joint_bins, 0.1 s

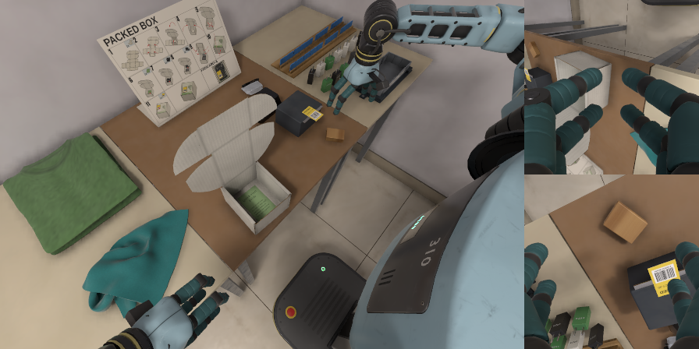R joints 96 86 -99 116 -92 88 144, 391 -384 153, -1 -2 -100, 41 91 -2, 104, tips 19 -60 131, 19 60 131, -19 61 131, -19 -61 131. L joints 97 106 -99 137 -58 71 114, 295 240 202, 0 -64 -77, 0 77 -64, 15, tips 19 16 131, 19 -15 131, -19 -16 131, -19 16 131. Torso joints 698. Base. Camera 207 189 654, 36 -36 -86, -73 -68 -2

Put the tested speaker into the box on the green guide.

128 128 128 128 128 128 128 239 128 128 128 128 128 128 128 128 128 128 128 128 128 128 128 128 128 128 128 35 128 128 128 128 128 128 128 128 128 128 128 128 128 136 116 136
